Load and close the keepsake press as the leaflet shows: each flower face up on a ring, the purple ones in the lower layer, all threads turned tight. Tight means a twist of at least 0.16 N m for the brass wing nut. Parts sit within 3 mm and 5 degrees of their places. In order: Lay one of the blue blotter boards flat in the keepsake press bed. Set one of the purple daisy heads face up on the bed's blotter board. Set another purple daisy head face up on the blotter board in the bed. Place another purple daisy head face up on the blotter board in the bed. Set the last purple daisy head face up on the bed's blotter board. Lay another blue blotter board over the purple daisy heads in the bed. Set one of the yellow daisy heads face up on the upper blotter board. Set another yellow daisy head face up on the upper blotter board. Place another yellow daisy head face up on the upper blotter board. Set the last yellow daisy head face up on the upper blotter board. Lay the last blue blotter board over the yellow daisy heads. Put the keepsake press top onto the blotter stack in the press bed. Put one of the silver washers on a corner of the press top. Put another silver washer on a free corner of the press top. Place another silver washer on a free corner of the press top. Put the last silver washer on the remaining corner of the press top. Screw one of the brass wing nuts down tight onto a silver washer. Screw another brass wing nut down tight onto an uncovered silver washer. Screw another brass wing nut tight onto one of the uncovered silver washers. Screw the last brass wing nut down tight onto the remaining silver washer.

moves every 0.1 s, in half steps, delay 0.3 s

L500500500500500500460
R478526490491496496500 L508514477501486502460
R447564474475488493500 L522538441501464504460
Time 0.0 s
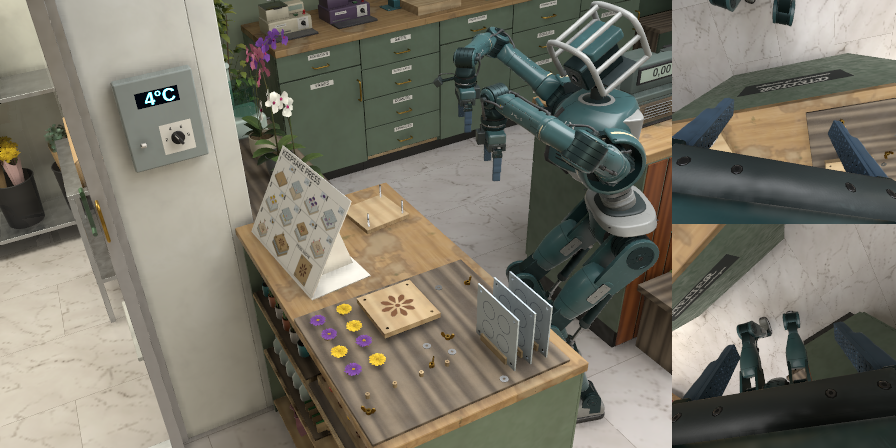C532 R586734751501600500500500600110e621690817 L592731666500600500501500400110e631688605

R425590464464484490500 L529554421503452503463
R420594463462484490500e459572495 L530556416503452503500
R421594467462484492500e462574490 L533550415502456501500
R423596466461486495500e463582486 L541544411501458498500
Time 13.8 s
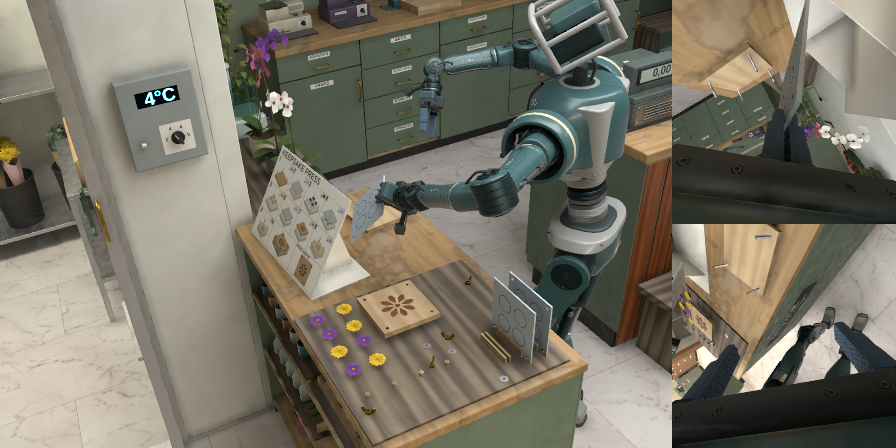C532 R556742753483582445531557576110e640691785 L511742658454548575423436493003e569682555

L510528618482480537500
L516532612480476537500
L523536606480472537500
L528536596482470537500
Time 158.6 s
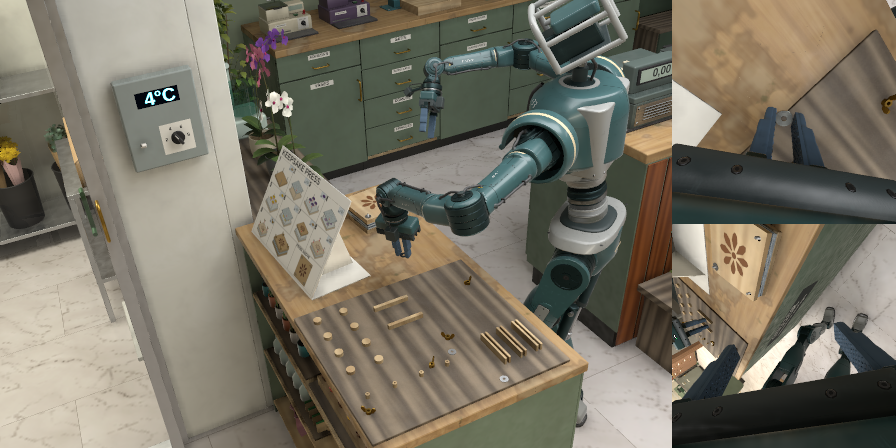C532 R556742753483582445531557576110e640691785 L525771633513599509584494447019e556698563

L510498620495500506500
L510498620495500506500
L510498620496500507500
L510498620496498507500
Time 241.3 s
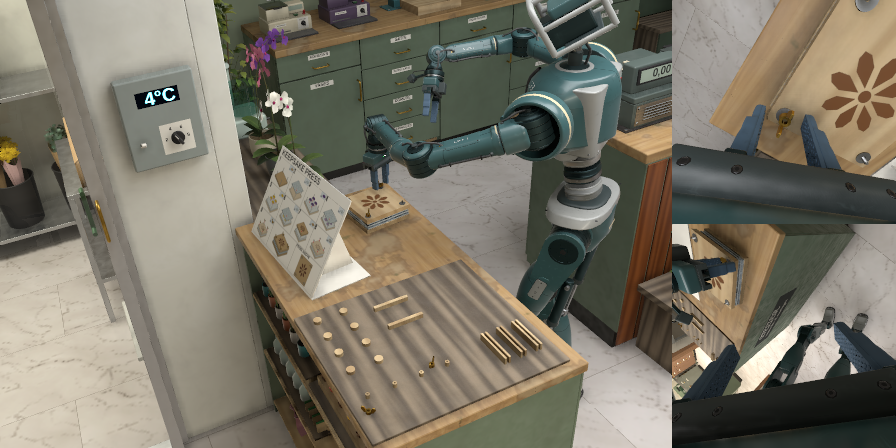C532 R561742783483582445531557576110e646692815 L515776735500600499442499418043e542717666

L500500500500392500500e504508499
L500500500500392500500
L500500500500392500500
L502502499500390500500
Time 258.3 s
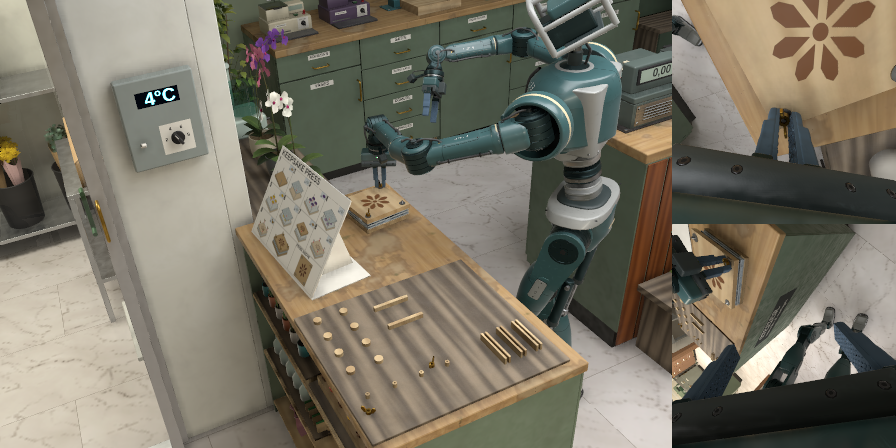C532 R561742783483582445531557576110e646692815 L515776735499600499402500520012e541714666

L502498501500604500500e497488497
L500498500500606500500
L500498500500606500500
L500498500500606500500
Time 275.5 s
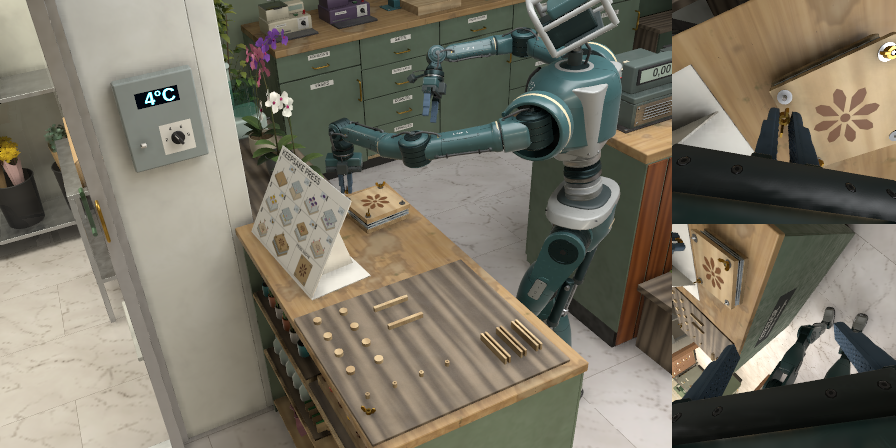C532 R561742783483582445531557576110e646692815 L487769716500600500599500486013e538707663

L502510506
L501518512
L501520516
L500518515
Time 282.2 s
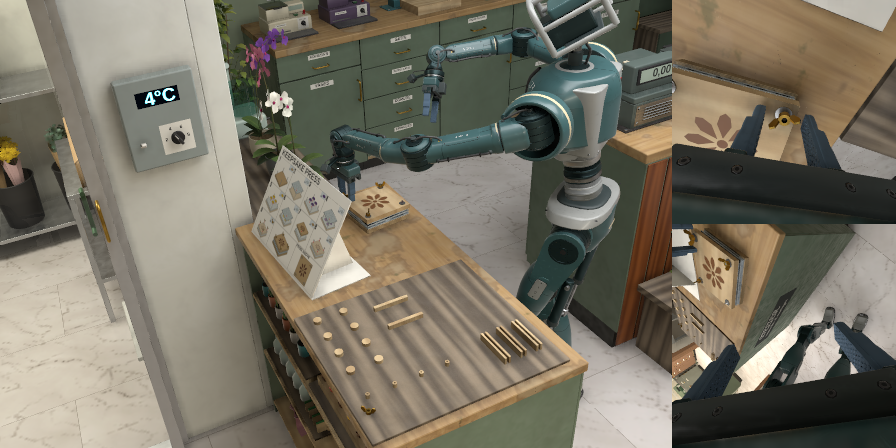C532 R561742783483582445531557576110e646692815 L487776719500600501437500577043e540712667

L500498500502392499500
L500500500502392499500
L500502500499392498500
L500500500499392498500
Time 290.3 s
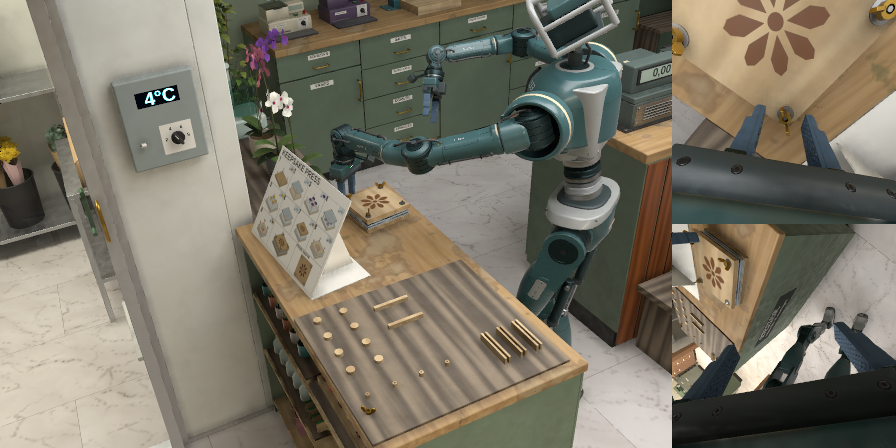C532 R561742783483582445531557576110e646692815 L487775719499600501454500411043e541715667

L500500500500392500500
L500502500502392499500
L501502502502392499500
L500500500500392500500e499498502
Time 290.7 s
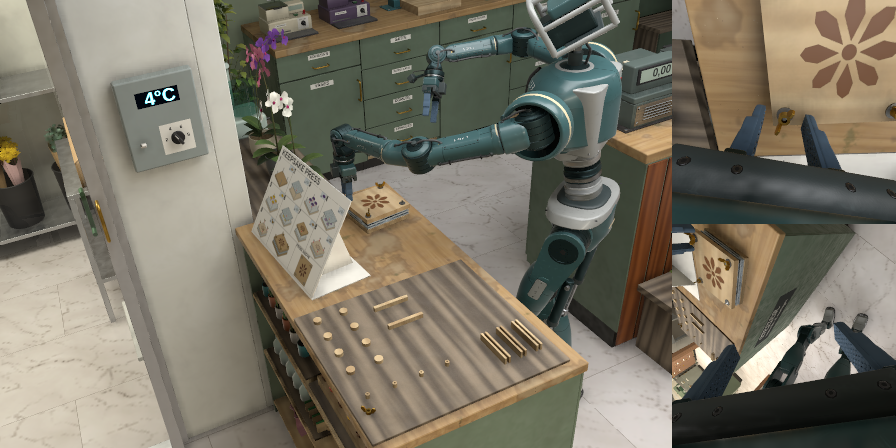C532 R561742783483582445531557576110e646692815 L487775719500600500535500406043e541715668

L500498500500392500500
L500498500500392500500
L502502499501390498500
L500502500502400499460
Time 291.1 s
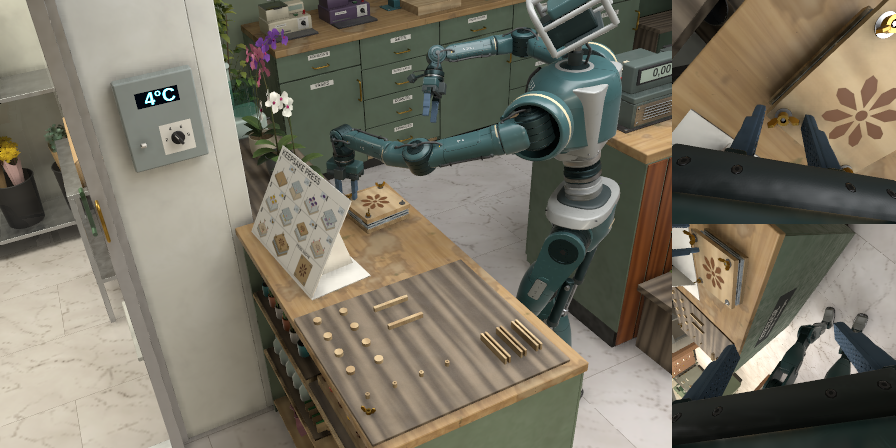C532 R561742783483582445531557576110e646692815 L487775719500600500593500463043e542716669

L500500500500446500460
L500500500500494500460
L500500500500526500467
L500500500500544500500
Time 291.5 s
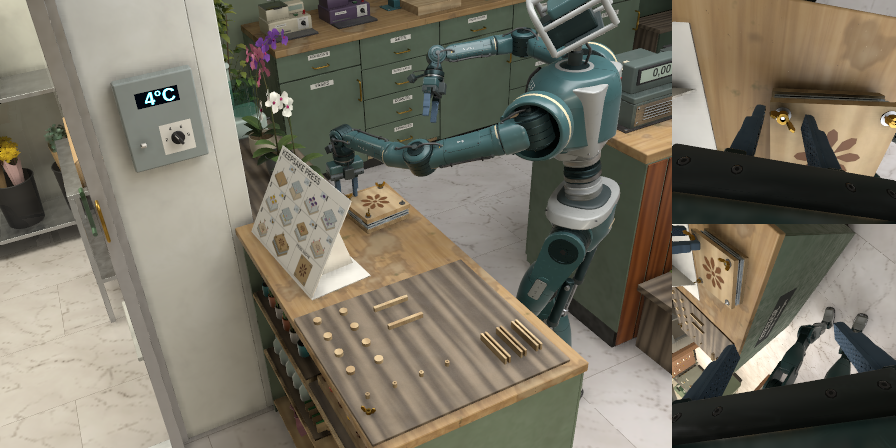C532 R561742783483582445531557576110e646692815 L487775719500600500591500542043e542717669

L501500502500560500500
L501500502500574500500
L500500500500588500500e496490495
L500500500501600502500
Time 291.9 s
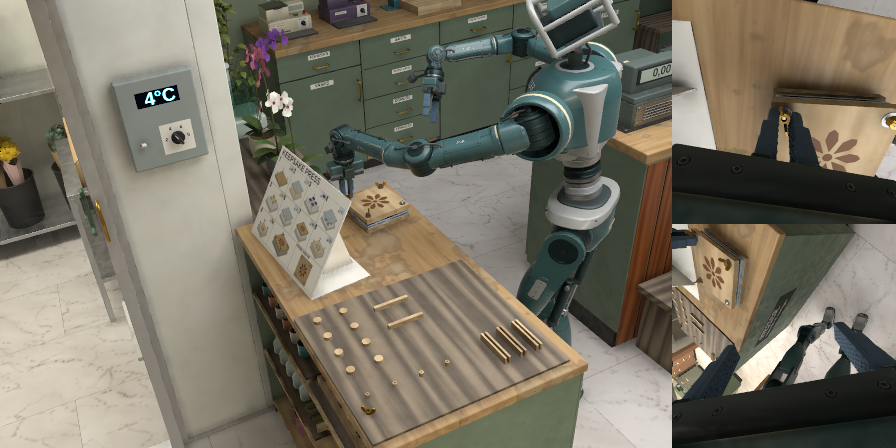C532 R561742783483582445531557576110e646692815 L487775719500600500595500530012e542717669

L500500500499606502500
L501500502498606501500
L501500502500606500500
L500500500500606500500
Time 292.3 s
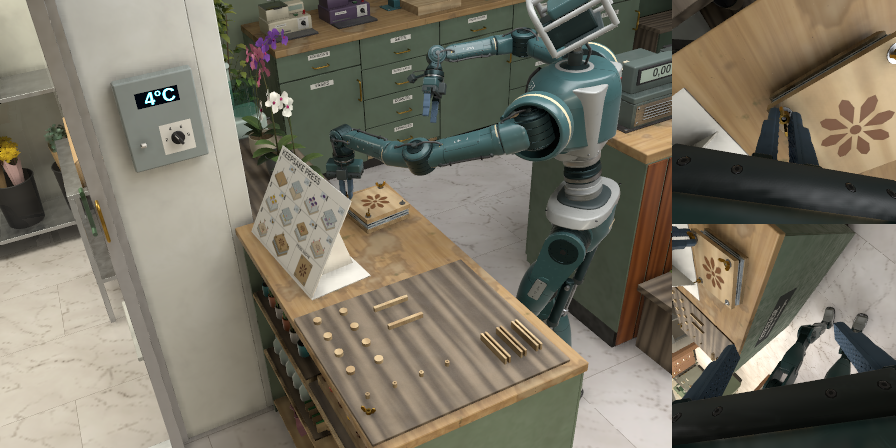C532 R561742783483582445531557576110e646692815 L487775719500600500594500465012e542716668

L500500500500606500500
L500498500501604502500e496492493
L500498500501606502500
L500498500499606502500
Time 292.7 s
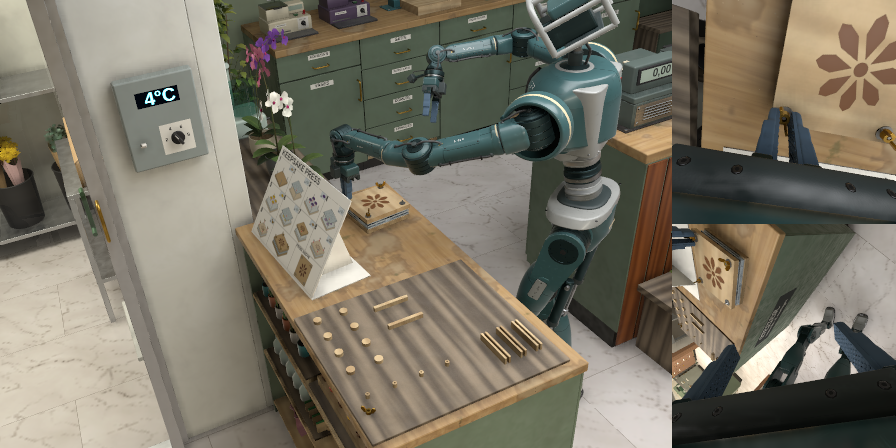C532 R561742783483582445531557576110e646692815 L487775719500600500539500408012e541716668

L500498500499606502500
L500498500500606500500
L500498500500606500500
L500498500499606502500e497490497
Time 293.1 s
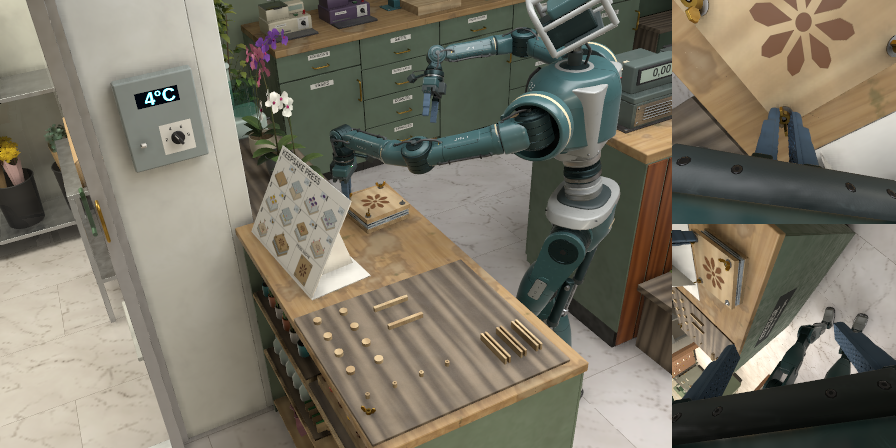C532 R561742783483582445531557576110e646692815 L487775719500600500460500408012e541714668

L500498500499606502500
L500498500501604502500
L500498500500604500500
L500498500499606502500
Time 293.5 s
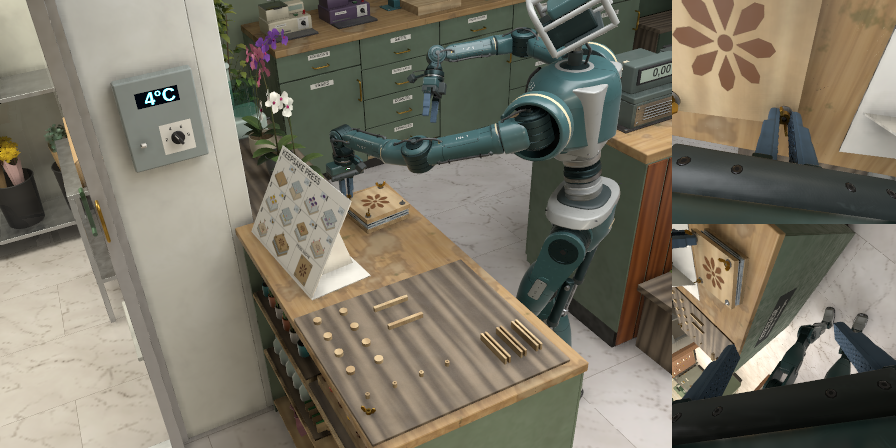C532 R561742783483582445531557576110e646692815 L487776719500600501406500466012e541713668

L500498500499606502500
L500498500501606502500
L500498500501606502500e495490497
L499498498499606502500
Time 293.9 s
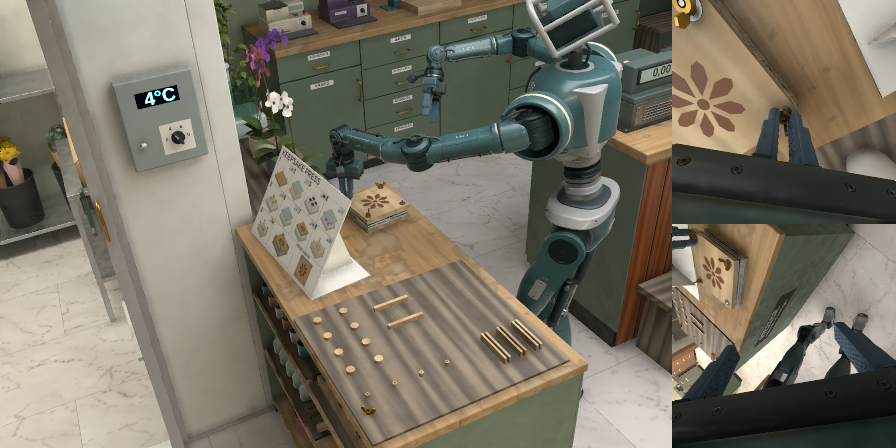C532 R561742783483582445531557576110e646692815 L487776720500600501411500545012e541713668

L499498498499606502500
L500498500498606501500
L500498500498606501500
L500498500501598502500
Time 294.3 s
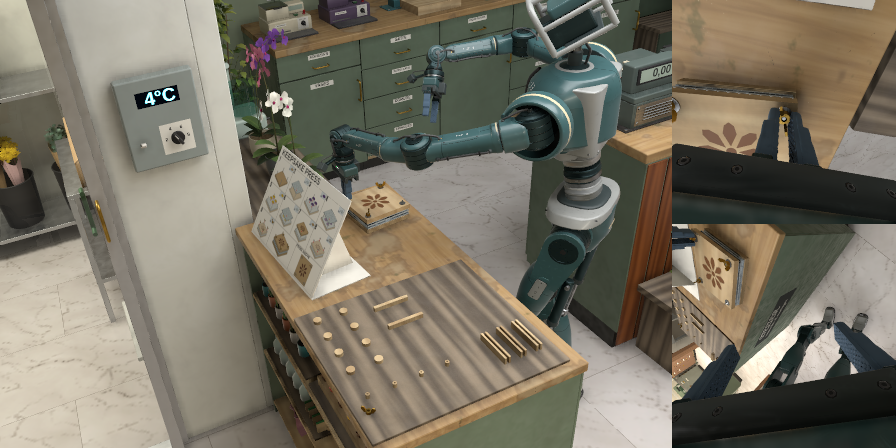C532 R561742783483582445531557576110e646692815 L487776720500600500471500596012e540712667

L500498500500560500500
L500498500500522500500
hold
hold
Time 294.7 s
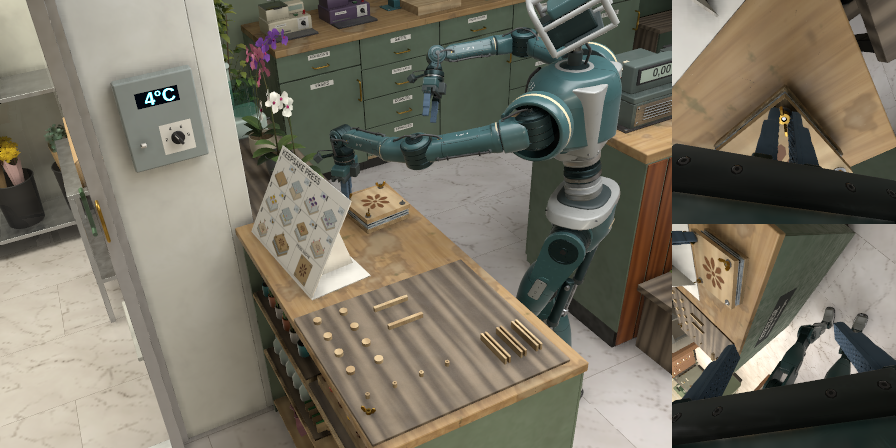C532 R561742783483582445531557576110e646692815 L487776719500600500548500588012e540712668

L500498500500488500531
L500498500500472500500
L500500500500452500500
L500502500500430500500e499496498
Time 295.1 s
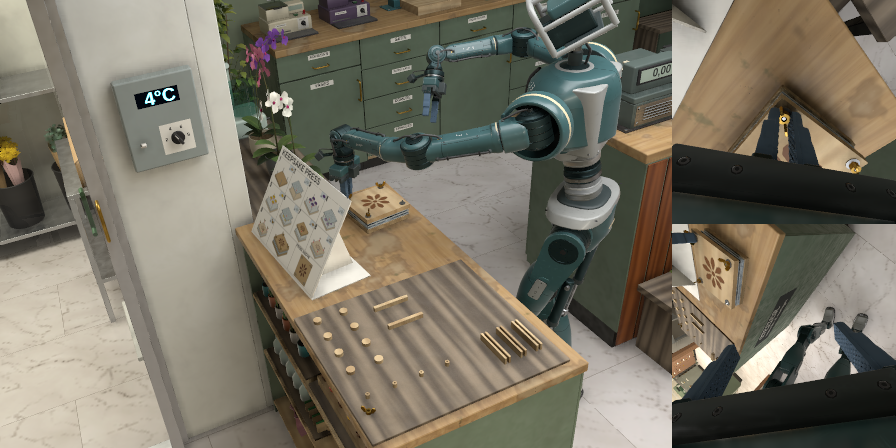C532 R561742783483582445531557576110e646692815 L487776719500600500556500583012e540712668

L500502500500410500500
L500500500502398499500
L500500500502394499500
L499500498499392498500
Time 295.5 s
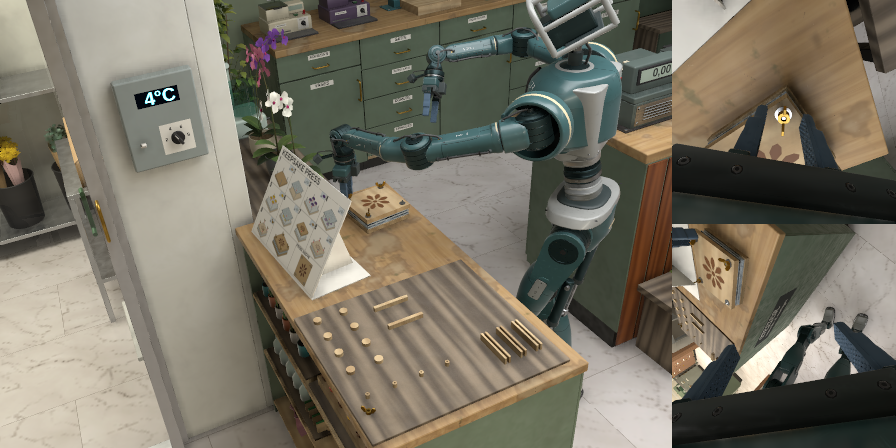C532 R561742783483582445531557576110e646692815 L487776720500600500523500597043e540711668

L500500500499392498500
L501500502500392500500
L500500500502390499500e498498494
L502500499502392499500
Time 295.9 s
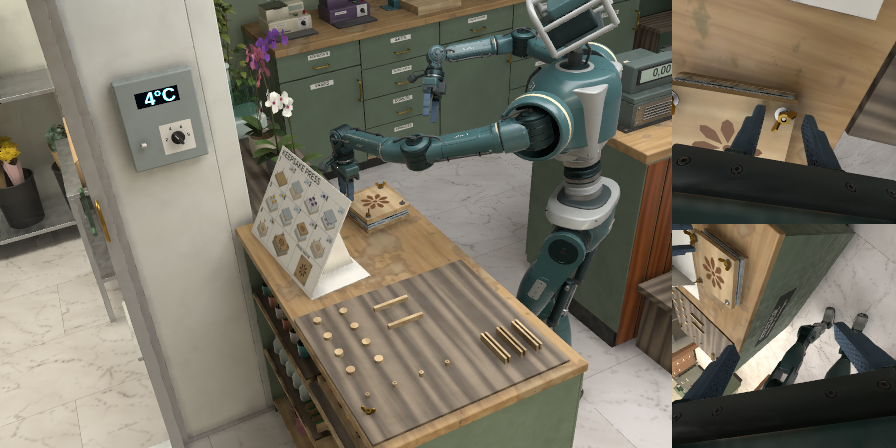C532 R561742783483582445531557576110e646692815 L487775719500600500445500584043e540712668

L500500500499392498500
L500502500499392498500
L500500500500392500500
L500500500500390500500
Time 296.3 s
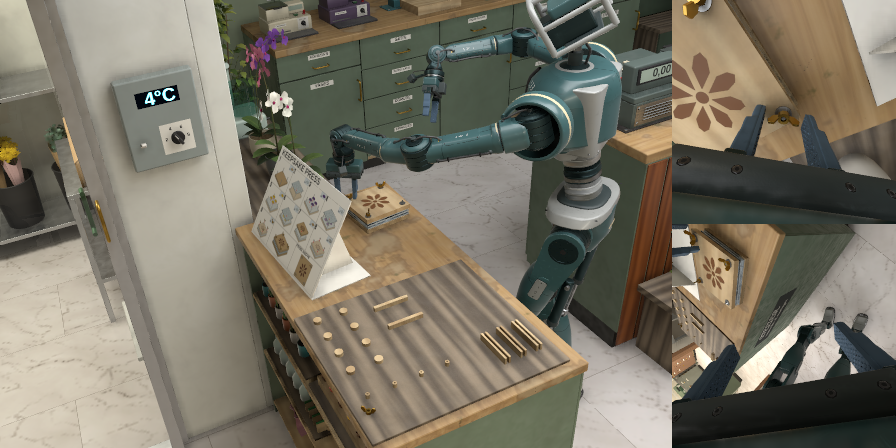C532 R561742783483582445531557576110e646692815 L487775719500600501401499516043e540712667

L500500500502392499500
L500500500502392499500e499500496
L500500500501392498500
L500500500499392498500
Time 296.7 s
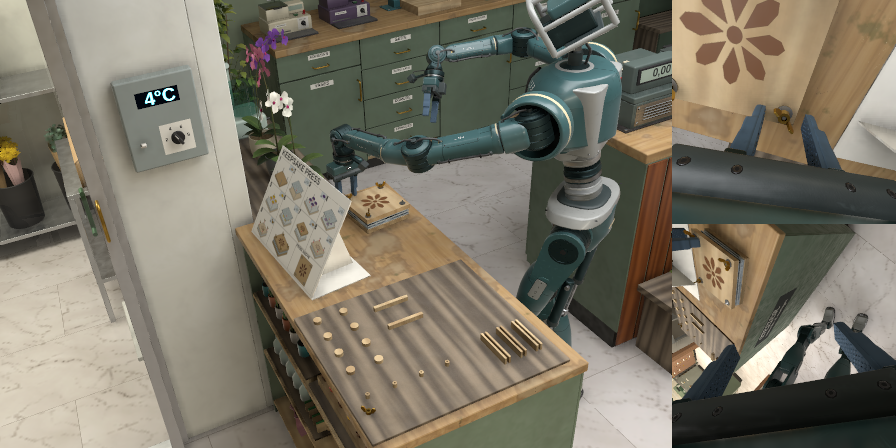C532 R561742783483582445531557576110e646692815 L487775720499600500422500437043e541714668

L502502499500392500500
L500500500500392500500
L500500500502390499500
L500500500502392499500e499502498
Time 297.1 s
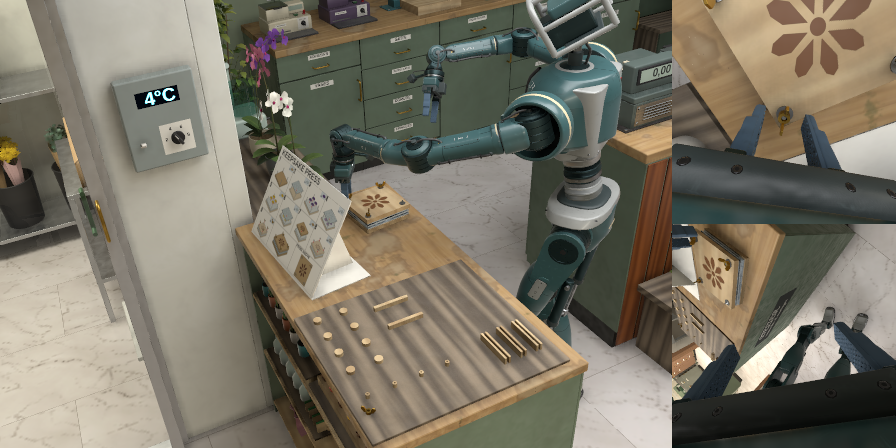C532 R561742783483582445531557576110e646692815 L487775719500600500494500400043e541714668

L500500500499392498500
L500500500499392498500
L502500501500392500500
L500500500500392500500
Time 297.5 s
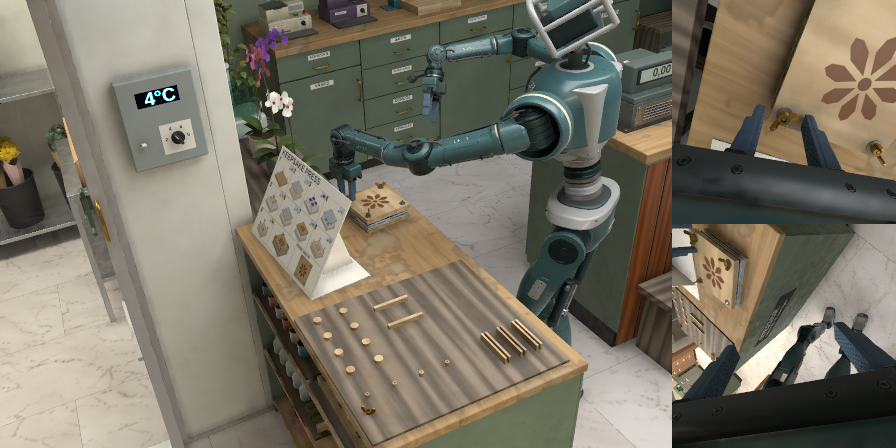C532 R561742783483582445531557576110e646692815 L487776719499600500570501428043e541716668

L500500500500392500500e500500500
L500500500500400500460
L500500500500444500460
L500500500500494500460
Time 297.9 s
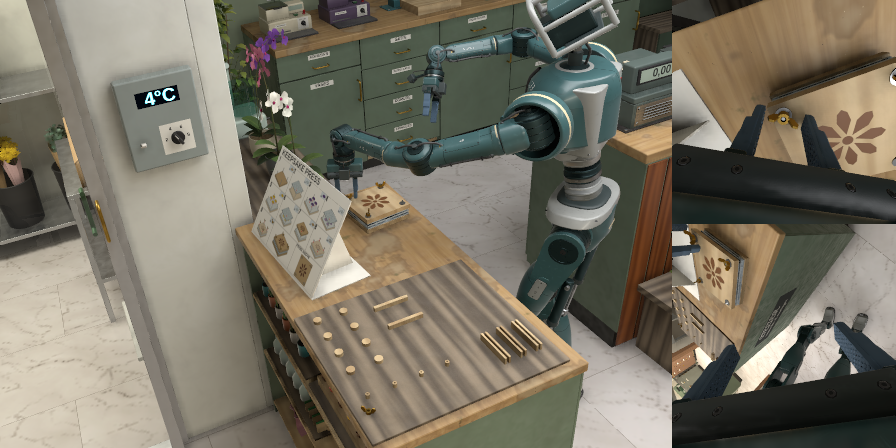C532 R561742783483582445531557576110e646692815 L487775719500600500600500504043e542717669

L500500500500526500467
L500500500500544500500
L500500500500560500500
L500500500500574500500
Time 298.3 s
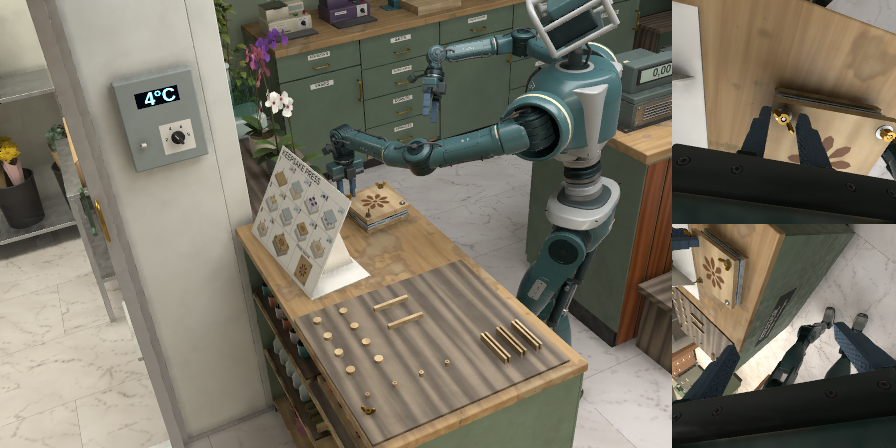C532 R561742783483582445531557576110e646692815 L487776719500600500589500545025e542717669

L500500500500590500500
L500500500500600500500
L500500500501604502500
L500500500501606502500e495490491
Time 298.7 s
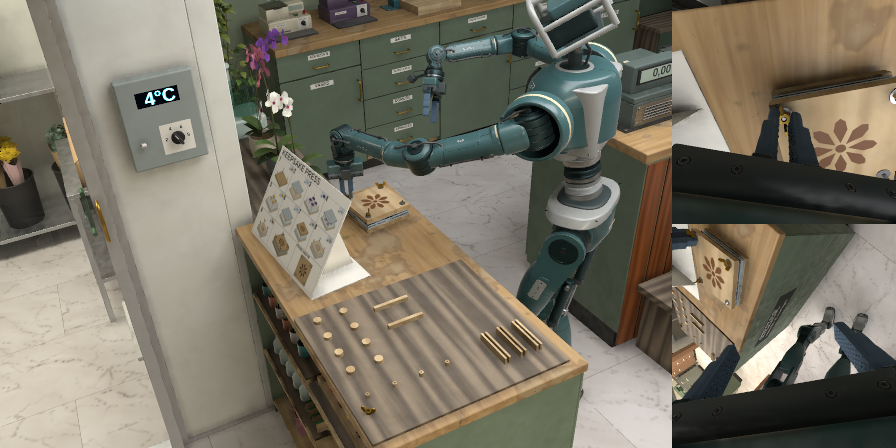C532 R561742783483582445531557576110e646692815 L487776719500600500600500502012e542717669

L500500500500606500500
L500500500500604500500
L500498500499606502500
L500498500499606502500
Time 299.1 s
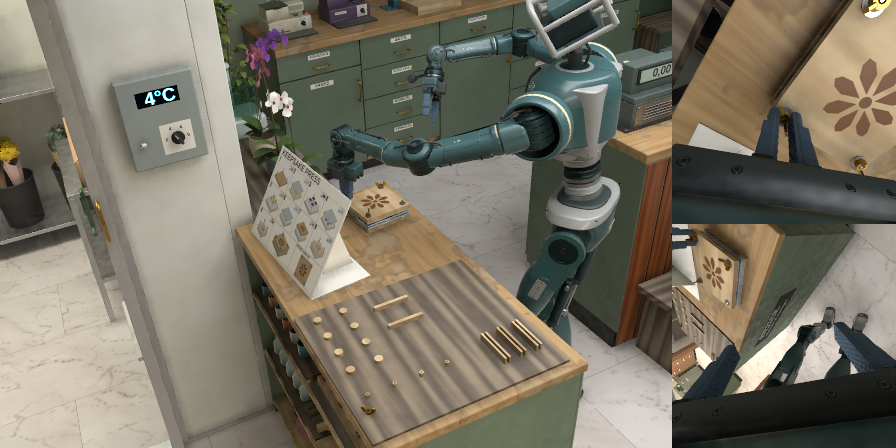C532 R561742783483582445531557576110e646692815 L487776719500600500572500431012e541716668

L500498500500604500500
L500498500500606500500
L500498500499606502500
L500498500501606502500e495492497
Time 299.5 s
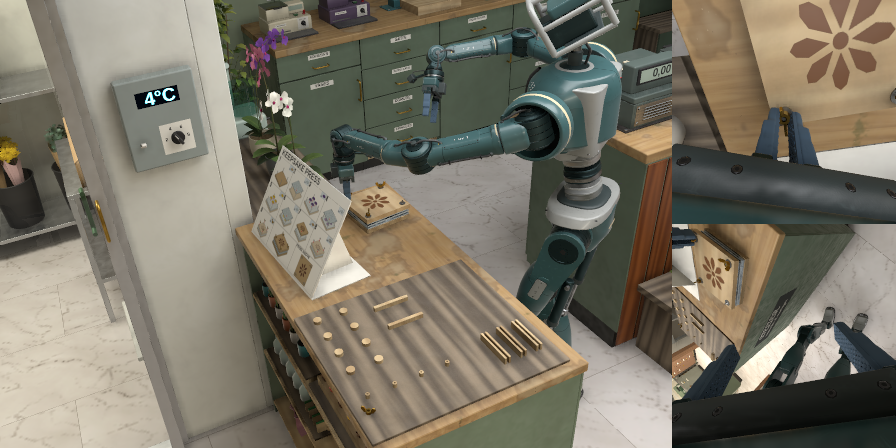C532 R561742783483582445531557576110e646692815 L487776719499600500500500400012e541715668

L500498500500606500500
L500498500499604502500
L500498500499606502500
L500498500500606500500
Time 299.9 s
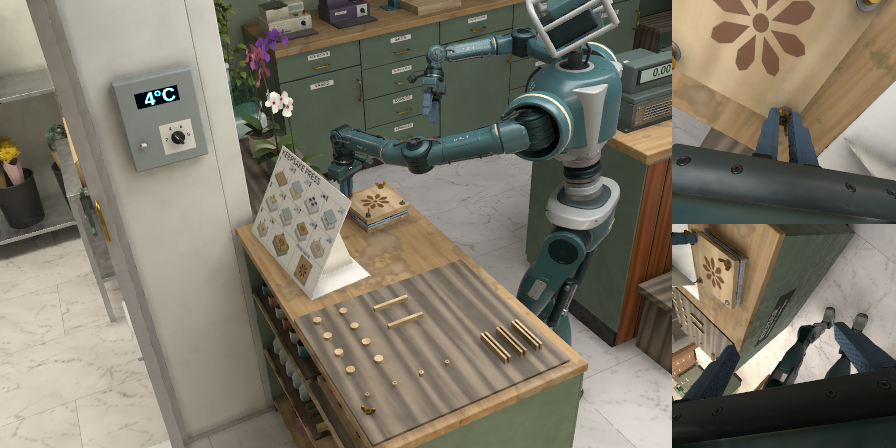C532 R561742783483582445531557576110e646692815 L487776719500600501427500432012e541714667

L500498500500606500500
L500498500499604502500e497490497
L500498500499606502500
L500498500501606502500
